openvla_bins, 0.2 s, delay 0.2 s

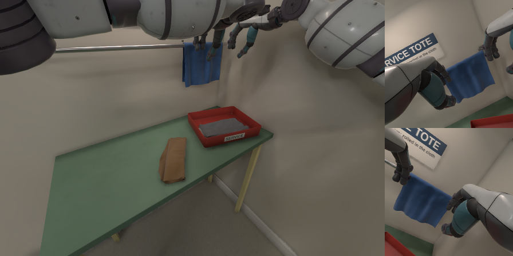R 203 -365 662, -29 51 81, -46 -81 35, 46, tips 22 25 153, 30 91 154, 6 91 154. L 51 -309 571, -15 46 88, 46 82 -35, 46, tips 21 -25 153, 30 -91 155, 6 -91 154. Base. Head -17 33. Camera 437, 0 -84 -54

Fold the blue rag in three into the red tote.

121 107 127 136 124 130 98 128 128 128 128 128 128 128 128 128 118 108 126 136 124 132 99 128 128 128 128 128 128 128 128 128 128 128 128 128 128
